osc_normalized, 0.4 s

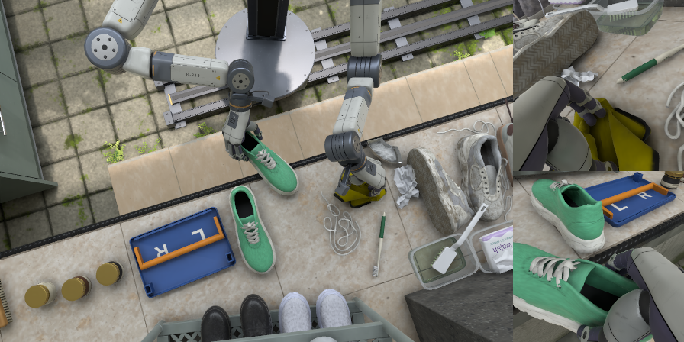R 545 -29 40, 28 42 -86, 83 -55 0, 57, tips 15 13 124, 21 85 125, 4 85 125, -12 83 121, -28 84 110. L 654 296 33, 27 0 -96, -19 -98 -6, 52, tips 9 -7 124, 20 -77 128, 4 -72 125, -10 -43 56, -22 -42 51. Base. Camera 752 -11 1066, -13 0 -99, -5 100 0

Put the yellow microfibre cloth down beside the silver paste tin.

[0.000, 0.000, 0.000, 0.000, 0.000, 0.000, 0.11, 0.000, 0.000, 0.000, 0.000, 0.000, 0.000, 0.000, 0.000, 0.000, 0.000, 0.000, 0.000, 0.000, 0.000, 0.000, -0.007, 0.008, 0.090, 0.000, 0.000, 0.000, -0.24, 0.000, 0.000, 0.000, 0.000, -0.062, -0.007, 0.000, 0.000, 0.000, 0.000, 0.000, 0.000, 0.000, 0.000, 0.000, 0.000, 0.000, 0.000]
